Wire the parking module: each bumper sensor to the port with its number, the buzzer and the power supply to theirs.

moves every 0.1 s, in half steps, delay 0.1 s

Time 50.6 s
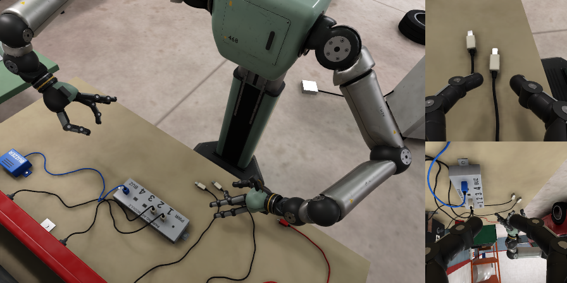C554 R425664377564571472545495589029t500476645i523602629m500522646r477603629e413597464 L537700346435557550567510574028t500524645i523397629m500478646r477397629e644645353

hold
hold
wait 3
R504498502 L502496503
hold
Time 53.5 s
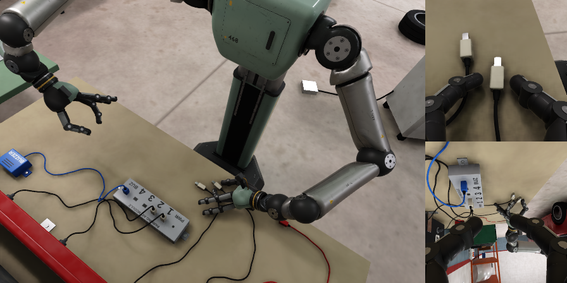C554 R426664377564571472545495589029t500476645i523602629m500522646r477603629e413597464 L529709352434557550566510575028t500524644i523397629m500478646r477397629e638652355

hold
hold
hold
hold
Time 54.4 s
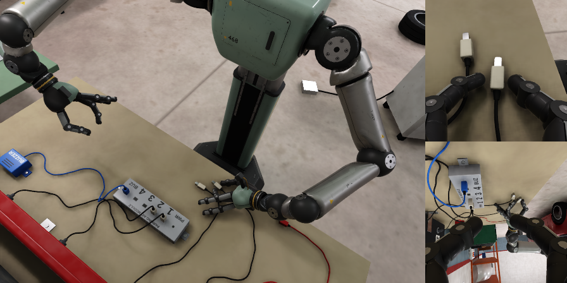C554 R425664376565571472545495589029t500476645i523602629m500522646r477603629e413597464 L529708352435557549565510575022t500521645i523397629m500481646r477397629e638652355

Lt500496500m500504500
Lt500496500m500504500
Lt500496500m500504500
Lt500497499m500505498
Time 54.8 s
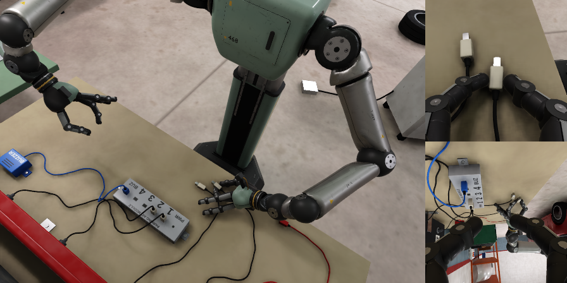C554 R426664376565571472545495589029t500476645i523602629m500522646r477603629e413597464 L529708352435557549565510575013t500516645i523397629m500485646r477397629e638652355

Lt500481491i500504504m500529484r500504504
Lt500467479i500506505m500547464r500506505
Lt500462472i500506505m500551454r500506505
Li500506505r500506505
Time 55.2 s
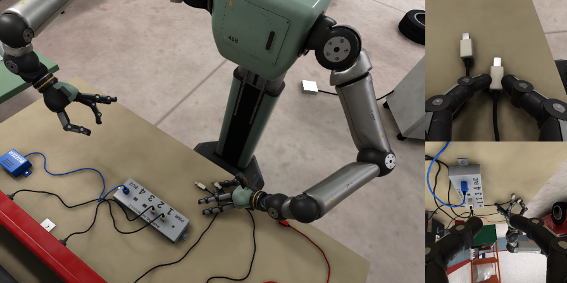C554 R426664376565571472545495589029t500476645i523602629m500522646r477603629e413597464 L529708352435557549565510575008t500514644i523400631m500488645r477400631e638652355

Lt500463474i500506505m500551454r500506505
Li500506505r500506505
Li500506504r500506504
hold
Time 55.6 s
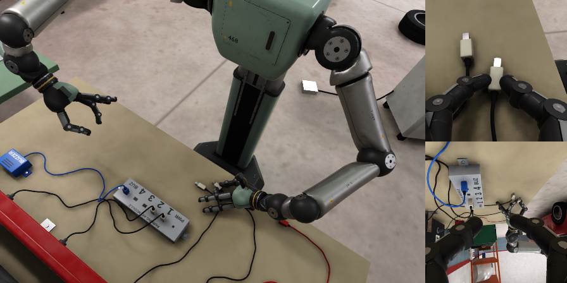C554 R426664376565571472545495589029t500476645i523602629m500522646r477603629e413597464 L529708352435557549565510575007t500513643i523407637m500488645r477407637e638652355

L501492502i500503502r500503502
L500478500i500504503r500505503
L494460499495502504500
L489444499486510508500i500501501
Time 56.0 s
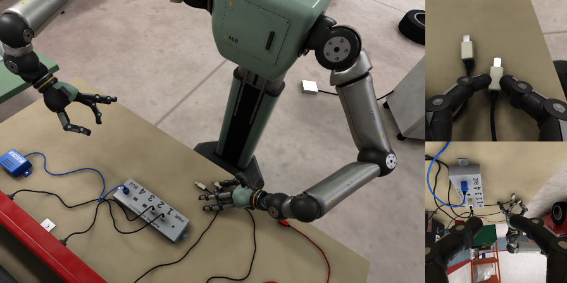C554 R426664376565571472545495589029t500476645i523602629m500522646r477603629e413597464 L528706352435557549565510575007t500513643i523412640m500488645r477412640e639652354

L478432497474524515500i500498499r500503501
L461424490458538525500
L447426488448550531500t500464475r500503501e448464447
L439434484440558534500r500505502e436458441
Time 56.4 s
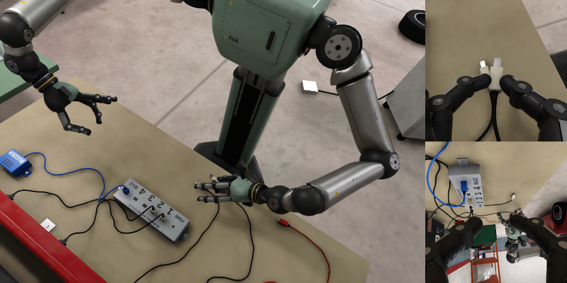C554 R426664377564571472545495589029t500476645i523602629m500522646r477603629e413597464 L523693350436559548574532559007t500513643i523412641m500488645r477417643e636648349

L434440480437562536500e430450440
L431450483437564536500e423454446
L428456483436566538500e418444450
L428464483437568536500e414446458
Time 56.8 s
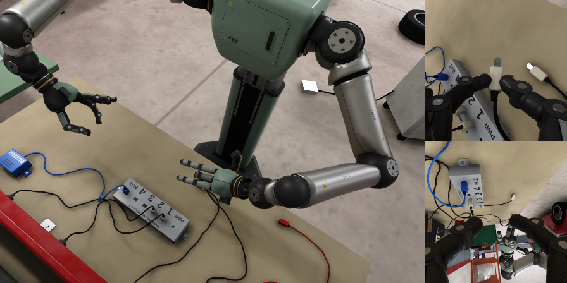C554 R425665376565571472545495589029t500476645i523602629m500522646r477603629e413597464 L509680346441566547575566501007t500513643i523411640m500488645r477421644e622638337

L428470480440570537500e411452468
L427478481441572536500
L426482479441572536500
L424490481441574536500
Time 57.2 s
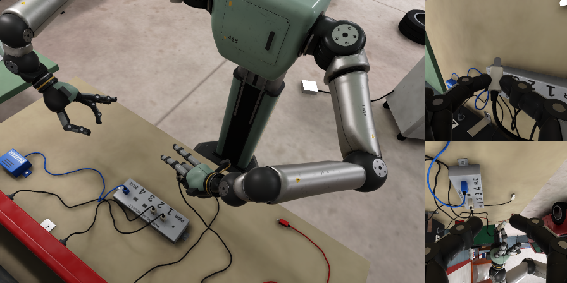C554 R425665377565571472545495589029t500476645i523602629m500522646r477603629e413597464 L493674342447572545538568437007t500513643i523411640m500488645r477421644e602627330

L424498481444576536500
L424504481446576535500
L428514480449574532500
L432530482452572530500
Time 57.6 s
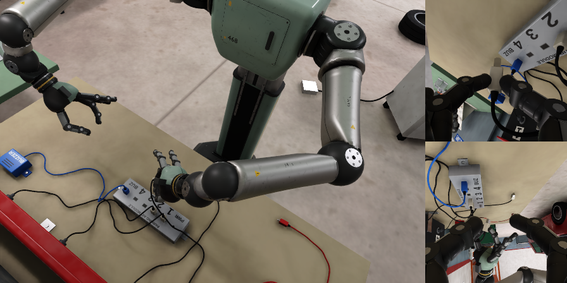C554 R425664377565571472545495589029t500476645i523602629m500522646r477603629e413597465 L476674337453577543479537410007t500513643i523411640m500488645r477421644e582617329

L442542484461558525500
L459552489475536514500
L477552493489514506500
L489544496
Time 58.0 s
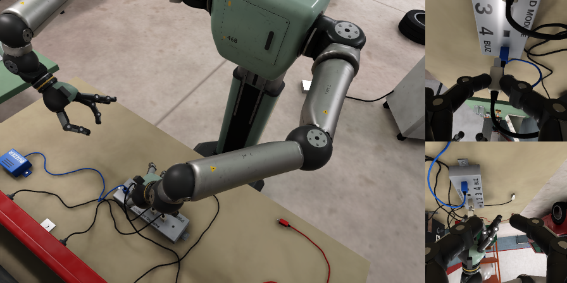C554 R425665377565571472545495589029t500476645i523602629m500522646r477603629e413597465 L463683334458581540439507421007t500513643i523411640m500488645r477421644e563612334

L500532500
hold
L502502503
hold
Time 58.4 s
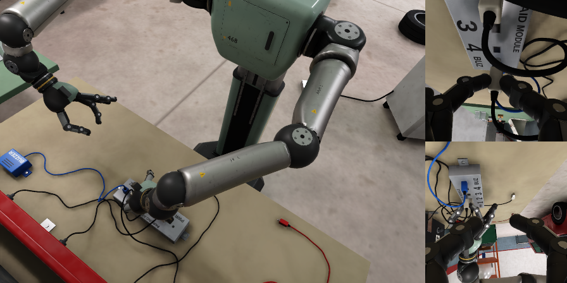C554 R425664376565571472545495589029t500476645i523602629m500522646r477603629e413597465 L461690333457581540438505422007t500513643i523411640m500488645r477421644e559615336

hold
hold
hold
L507498502
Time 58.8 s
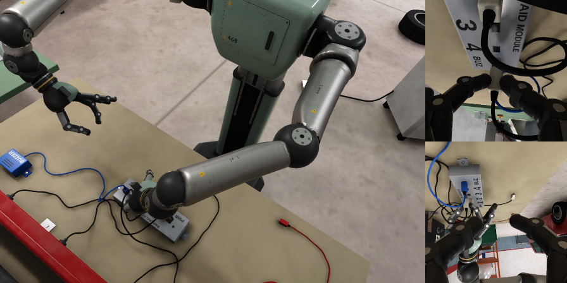C554 R425665377565571472545495589029t500476645i523602629m500522646r477603629e413597465 L461690333457581539438505422007t500513643i523411640m500488645r477421644e559615336

hold
hold
L504496502
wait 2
L502502506498502501500
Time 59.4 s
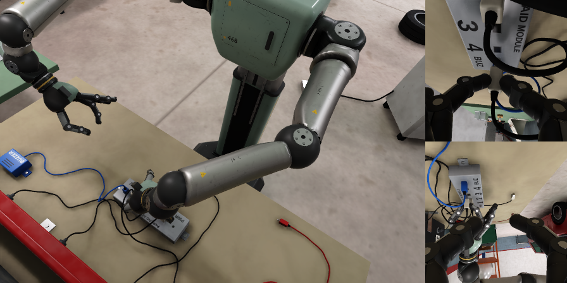C554 R425664377565571472545495589029t500476645i523602629m500522646r477603629e413597465 L461690333457581539438505422007t500513643i523411640m500488645r477421644e560615336

L500508510
L500512510
L502514506
L504514502
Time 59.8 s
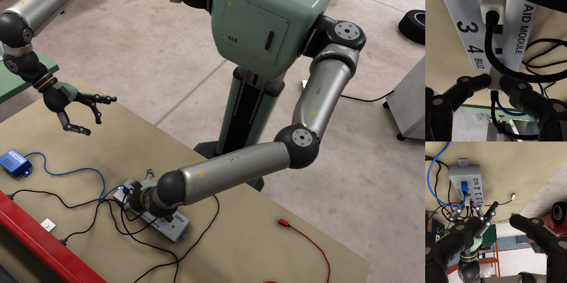C554 R425664377565571472545495589029t500476645i523602629m500522646r477603629e413597465 L461692334457581539437504423007t500513643i523411640m500488645r477421644e560616336

L504512499
L504510502
L504512502
L504510502
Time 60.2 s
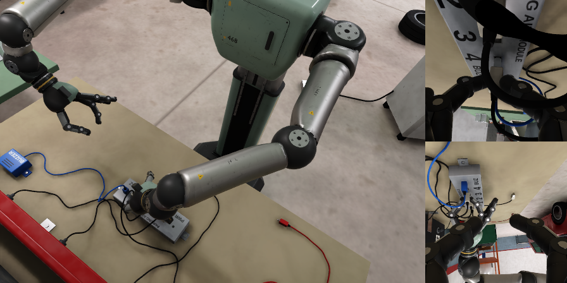C554 R425664377565571472545495589029t500476645i523602629m500522646r477603629e413597465 L461695334457581539437505422007t500513643i523411640m500488645r477421644e559618337

L504508502
L504506502
hold
L504502502
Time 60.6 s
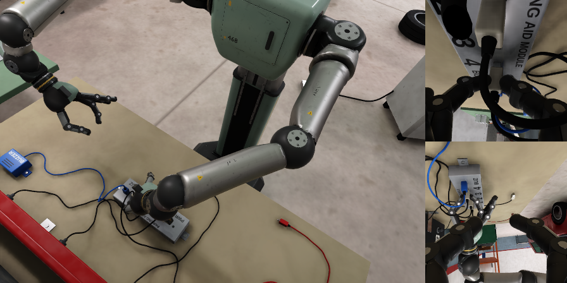C554 R425664377565571472545495589029t500476645i523602629m500522646r477603629e413597465 L461696334457581539437504422007t500512643i523411640m500488645r477421644e558618337

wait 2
L504506502
L504510502
L502514503
L502518503
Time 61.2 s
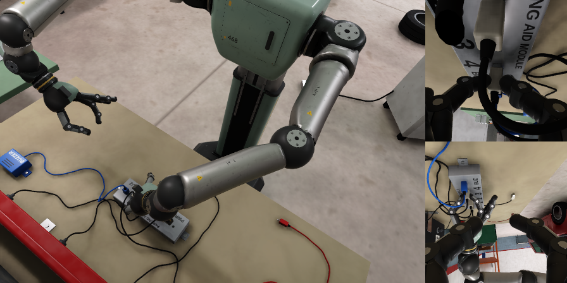C554 R425664377565571472545495589029t500476645i523602629m500522646r477603629e413597465 L461697334457581539437504422007t500512643i523411640m500488645r477421644e558619337

L502520503
L502520503
L502520503
L502522503499500498500
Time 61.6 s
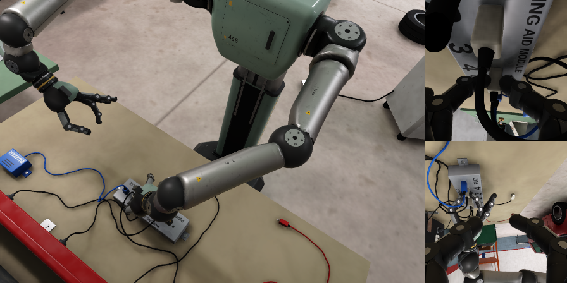C554 R426664377565571472545495589029t500476645i523602629m500522646r477603629e413597464 L461698334457581539437504423007t500512643i523411640m500487645r477421644e557619338

hold
hold
L505516503
L505510503
